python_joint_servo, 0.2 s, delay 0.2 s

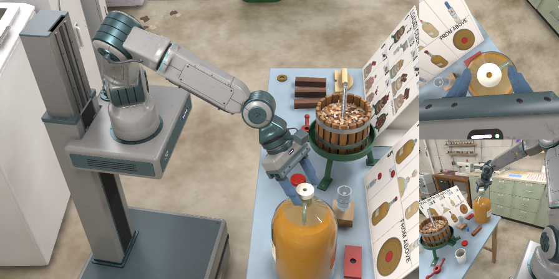R joints 67 35 52 98 128 -32 35, 615 -305 296, 50 -23 -83, -42 -91 0, 66. Torso joints 510. Camera 724 -1228 1296, -25 70 -66, 96 25 -9
arm.servo_j([1.163, 0.614, 0.907, 1.714, 2.235, -0.561, 0.614])
arm.gripper.move(0.066)
torso.move(0.510)

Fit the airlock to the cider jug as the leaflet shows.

arm.servo_j([1.301, 0.448, 1.023, 1.900, 2.330, -0.514, 0.603])
